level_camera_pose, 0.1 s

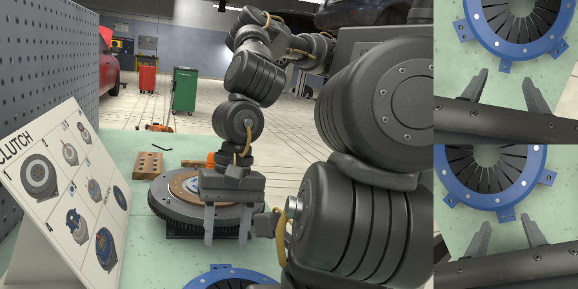R 53 310 460, 3 98 -18, -99 0 -17, 52. L 101 302 212, -2 98 17, 99 0 16, 59. Base. Camera 406, 3 29 96, 99 -12 0
R513578365503598482401500483052 L525575303498598517599500516059 B500500500

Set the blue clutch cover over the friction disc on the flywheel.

R513580365503598483401500483055 L525578304498598517599500516040
